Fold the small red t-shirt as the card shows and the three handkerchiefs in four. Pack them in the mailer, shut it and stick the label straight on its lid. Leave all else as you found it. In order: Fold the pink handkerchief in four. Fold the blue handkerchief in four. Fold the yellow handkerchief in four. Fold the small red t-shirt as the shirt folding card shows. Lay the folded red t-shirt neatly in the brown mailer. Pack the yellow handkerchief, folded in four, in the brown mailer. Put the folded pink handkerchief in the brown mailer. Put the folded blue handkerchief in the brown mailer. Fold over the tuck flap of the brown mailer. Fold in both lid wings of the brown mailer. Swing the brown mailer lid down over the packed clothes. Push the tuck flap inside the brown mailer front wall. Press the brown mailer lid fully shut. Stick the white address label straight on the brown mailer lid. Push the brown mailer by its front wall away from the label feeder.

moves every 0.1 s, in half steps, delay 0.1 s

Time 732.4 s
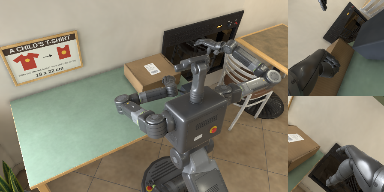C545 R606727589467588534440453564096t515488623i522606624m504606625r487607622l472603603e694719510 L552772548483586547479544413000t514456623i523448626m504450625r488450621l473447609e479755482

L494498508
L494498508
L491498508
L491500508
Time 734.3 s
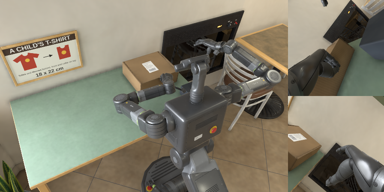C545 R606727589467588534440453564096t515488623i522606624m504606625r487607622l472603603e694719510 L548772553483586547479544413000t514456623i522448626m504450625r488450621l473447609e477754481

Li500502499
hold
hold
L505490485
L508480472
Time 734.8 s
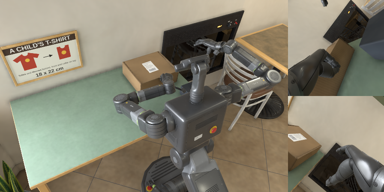C545 R606727589467588534440453564096t515488623i522606624m504606625r487607622l472603603e694719510 L548772553483586547479543412000t514457623i522450625m504450625r487450622l473447609e477754481

L503472470500498500500
L496466474500496497500t500499499i501497501
L489458475500496497500t500501499m500499500r500498500l500499500
L481452475499494496500t500504500i501493501m500497500r500497500l500497500
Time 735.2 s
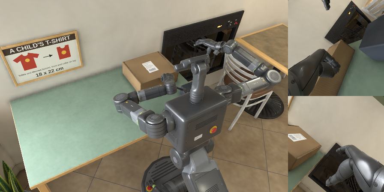C545 R606727589467588534440453564096t515488623i522606624m504606625r487607622l472603603e694719510 L549766547483587547481544412000t514457623i522449626m504450625r487449622l473447609e477752482

L475448471499494496500t500510501i501491501m500492501r500493500l500495500
L469446471499494496500t500507501i500494500m500495501r500496500e480472496
L462446469499492496500t500507501i500492500m500493501r500494500l500494500e477470491
L457450469500492494500t500502501i499495499m500497500r500497500e475476487
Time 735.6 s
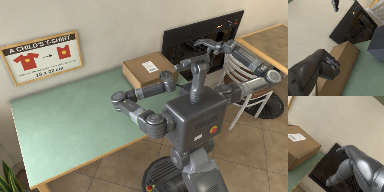C545 R606727589467588534440453564096t515488623i522606624m504606625r487607622l472603603e694719510 L543755541484587546486544411006t514465623i522445627m504444626r487443622l473442609e472747480

L453456467500492494500t501506501i499491499m500493500r500492500l500493500e470482481
L448460468499492496500t501501500i500497499m500498499r500498500l499498500e468484475
L444462466498492494500t501506500i500493500m500494500r500494500l499494500e464484468
L439464463498492494500t500502500i500498500m500498500r500498500l500498500
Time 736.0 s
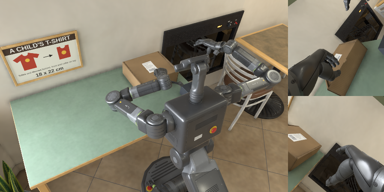C545 R606727589467588534440453564096t515488623i522606624m504606625r487607622l472603603e694719509 L533747535485588544493544410016t514469624i522438626m504438625r487438622l473436609e465743474

L433466460500492494500t500507500i500493500m500493500r500493500l500493500
L432468458500492494500t501501500i500498499m500498500r500498500l500497500
L429470458498492494500t501506500i500494499m500493500r500493500l500493500
L429472458498492494500t500502500i499498500m500498500r500498500l500498500
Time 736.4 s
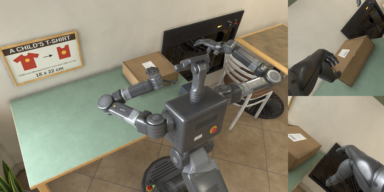C545 R606727589467588534440453564096t515488623i522606624m504606625r487607622l472603603e694719509 L519740526486589543501544410027t515474624i522432625m504433625r487432622l473430609e455742462

L429474458500492494500t500507500i499493500m500493500r500493500l500493500
L429476458500492494500t500503500i500498500m500498500r500498500l500497500e463488421
L432476461499492496500t500507500i500493500m500493500r500493500l500493500e467486423
L436478463499492496500t500502500i500498500m500498500r500498500l500498500e473488423
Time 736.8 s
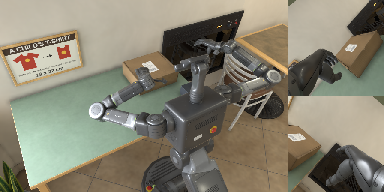C545 R606727589467588534440453564096t515488623i522606624m504606625r487607622l472603603e694719509 L504735518488590542508543410038t515480624i521427625m504427625r487426622l473424609e447740446

L437480464499492496500t500507500i500493500m500493500r500493500l500494500
L439482466499494496500t500502500i500498500m500498500r500498500l500498500
L440484467499494496500t500507500i500493500m500493500r500493500l500494500
L443484468499494496500t500502500i500498500m500498500r500498500l500498500
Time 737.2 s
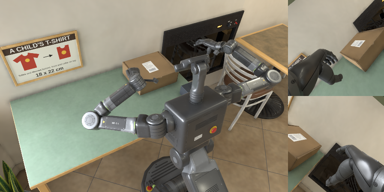C545 R606727589467588534440453564096t515488623i522606624m504606625r487607622l472603603e694719509 L491731511488591541513542410049t515485624i521421625m504421625r487421622l473418610e443738429

L445486471500494497500t500507500i500494500m500494500r500493500l500494500
L449486472500496497500t500502500i500499500m501499500r500498500l500499500
L454488474499496496500t500507500i500494500m501494500r500494500l500497500
L456490477499496496500t500502500i500498500m500498500r500499500
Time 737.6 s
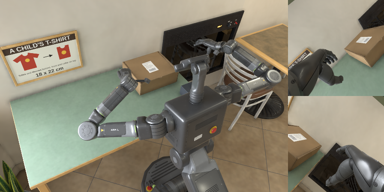C545 R606727589467588534440453564096t515488623i522606624m504606625r487607622l472603603e694719509 L480728504489591540518541411059t515490624i521416625m504416625r487415622l473414610e443736414

L462492480500496497500t500507500i500493500m500493500r500494500l500495499
L467494484500496497500t500510500i500490500m500490500r500490500l500491496
L481496490t501514500i500485500m500485500r500487499l500491496
Lt501515499i500489500m500485500r500488500l499488494
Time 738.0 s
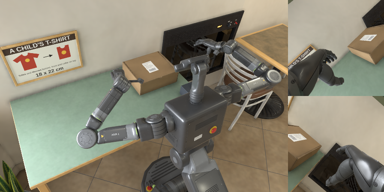C545 R606727588467588534440453564096t515488623i522606624m504606625r487607622l472603603e694719509 L472727501490591539521541411079t515500624i521406626m504406626r487406622l473408608e443735405

Li500493499
Li500496499r500494500l499492496
Ll499494497
hold
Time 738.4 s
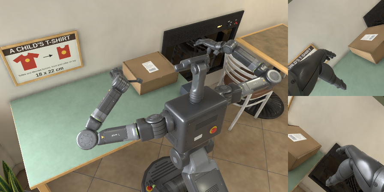C545 R606727589467588534440453564096t515488623i522606624m504606625r487607622l472603603e694719509 L472727501490591539521541411096t515512623i521396625m504394626r487395622l473399604e443735405

hold
L498500501
hold
hold
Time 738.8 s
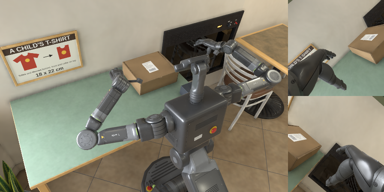C545 R606727588467588534440453564096t515488623i522606624m504606625r487607622l472603603e694719509 L472727501490591539521541411096t516512623i521396625m504394626r487394622l472395602e443735405

hold
hold
hold
hold
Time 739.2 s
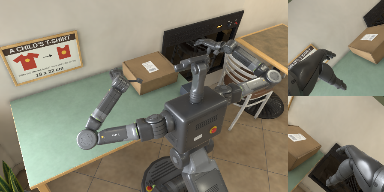C545 R606727588467588534440453564096t515488623i522606624m504606625r487607622l472603603e694719509 L472727501490591539521541411096t516512623i521396625m504394626r487394622l472395602e443735405

hold
hold
hold
